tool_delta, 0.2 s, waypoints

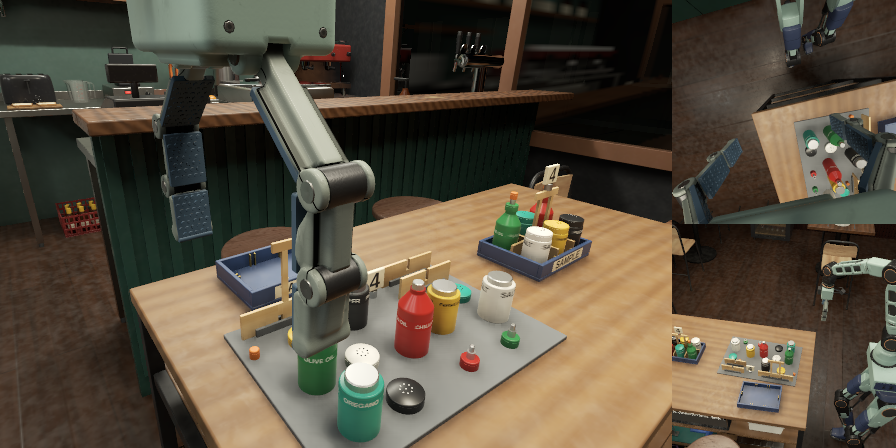R -52 121 212, 0 100 0, -63 0 77, 138. Base. Camera 416, 1 37 93, 100 -2 0

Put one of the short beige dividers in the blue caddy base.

R498501501500501500500 B543518493
